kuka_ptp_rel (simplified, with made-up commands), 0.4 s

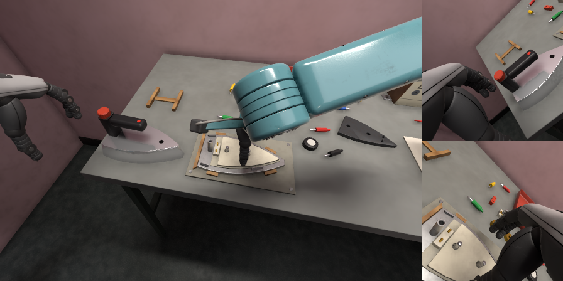R joints 121 29 -105 130 64 -95 119, 481 -113 861, 0 -2 -100, 95 -32 0, 81, tips 15 -1 124, 24 95 125, 7 94 126. L joints 98 70 -62 134 75 -80 46, 480 245 938, 0 0 -100, -96 29 0, 84, tips 15 3 124, 24 -96 125, 7 -97 125. Torso joints 157. Base. Camera 214 -8 1203, 63 -7 -77, -10 -99 0

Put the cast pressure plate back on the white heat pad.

R: PTP_REL {A1 3.78, A2 17.33, A3 -2.52, A4 3.27, A5 -0.79, A6 1.62, A7 -7.71}
R: GRIP(80.8)
L: PTP_REL {A1 0.20, A2 0.00, A3 0.14, A4 -0.05, A5 0.23, A6 -0.14, A7 -0.06}
L: GRIP(83.9)
SET_torso({t1 -1.3})
